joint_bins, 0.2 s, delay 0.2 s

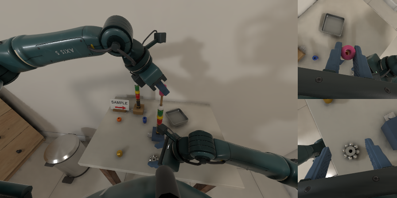R joints 46 38 -74 133 -132 67 12, 307 9 60, 16 57 -81, 97 -26 0, 64. L joints 103 36 -83 116 -88 65 24, 427 -1 292, 29 -51 -81, -87 -50 0, 22. Torso joints 314. Base. Camera 114 10 511, 76 9 -65, 12 -99 0

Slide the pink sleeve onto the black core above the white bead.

128 128 128 128 128 128 128 149 121 130 121 133 116 120 131 1 128 128 128 128
